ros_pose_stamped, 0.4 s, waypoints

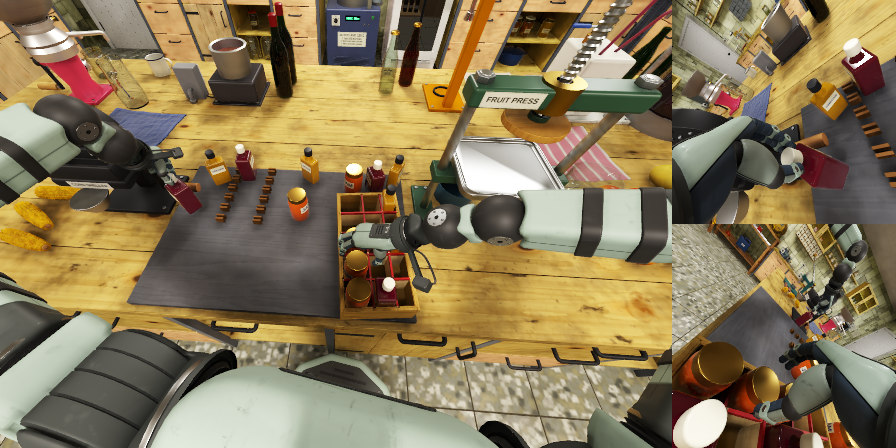R 372 22 141, 2 17 -99, 11 98 17, 61, tips 13 3 105, 20 76 106, 5 76 105, -9 34 55. L 472 531 165, 0 0 -100, -78 -62 1, 17, tips 13 -23 104, 20 -52 105, 6 -53 105, -8 -34 50. Base. Head 13 56. Camera 124 19 621, 55 12 -83, 22 -98 0
right_pose: {position: {x: 0.3723, y: 0.0220, z: 0.1406}, orientation: {x: 0.054, y: 0.995, z: 0.083, w: 0.004}}
right_gripper: {position: 0.0608}
right_thumb: {thumb_x: 0.0129, thumb_y: 0.0026, thumb_z: 0.1046}
right_index: {index_x: 0.0203, index_y: 0.0759, index_z: 0.1055}
right_middle: {middle_x: 0.0052, middle_y: 0.0761, middle_z: 0.1055}
right_ring: {ring_x: -0.0087, ring_y: 0.0336, ring_z: 0.0547}
left_pose: {position: {x: 0.4718, y: 0.5308, z: 0.1654}, orientation: {x: 0.901, y: -0.434, z: -0.001, w: 0.003}}
left_gripper: {position: 0.0169}
left_thumb: {thumb_x: 0.0131, thumb_y: -0.0234, thumb_z: 0.1043}
left_index: {index_x: 0.0204, index_y: -0.0525, index_z: 0.1055}
left_middle: {middle_x: 0.0057, middle_y: -0.0534, middle_z: 0.1054}
left_ring: {ring_x: -0.0081, ring_y: -0.0337, ring_z: 0.0496}
base: {forward: 0.0000, left: 0.0000, turn_left: 0.000}
head: {pan: 0.222, tilt: 0.971}

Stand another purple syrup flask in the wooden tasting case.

right_pose: {position: {x: 0.3870, y: -0.0426, z: 0.1707}, orientation: {x: 0.054, y: 0.995, z: 0.083, w: 0.004}}
right_gripper: {position: 0.0392}
right_thumb: {thumb_x: 0.0129, thumb_y: 0.0127, thumb_z: 0.1046}
right_index: {index_x: 0.0203, index_y: 0.0663, index_z: 0.1055}
right_middle: {middle_x: 0.0052, middle_y: 0.0661, middle_z: 0.1055}
right_ring: {ring_x: -0.0087, ring_y: 0.0338, ring_z: 0.0553}
left_pose: {position: {x: 0.4630, y: 0.4703, z: 0.1990}, orientation: {x: 0.880, y: -0.474, z: -0.001, w: 0.004}}
left_gripper: {position: 0.0022}
left_thumb: {thumb_x: 0.0138, thumb_y: -0.0374, thumb_z: 0.0998}
left_index: {index_x: 0.0191, index_y: -0.0459, index_z: 0.1032}
left_middle: {middle_x: 0.0053, middle_y: -0.0457, middle_z: 0.1024}
left_ring: {ring_x: -0.0081, ring_y: -0.0342, ring_z: 0.0485}
base: {forward: 0.0000, left: 0.0001, turn_left: 0.000}
